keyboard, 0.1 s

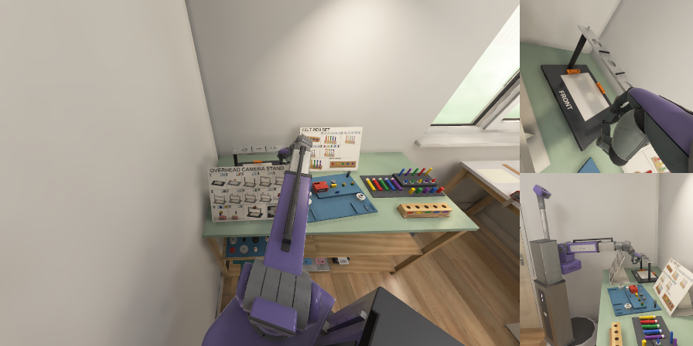R 135 666 778, 1 100 -1, -53 1 85, 0, tips 18 38 104, 20 56 104, 7 33 70, -7 29 65, -16 31 56. Base. Head -49 44. Camera 1668, 0 69 72, 100 0 0

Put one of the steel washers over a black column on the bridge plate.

> a21 r9 w9 e1
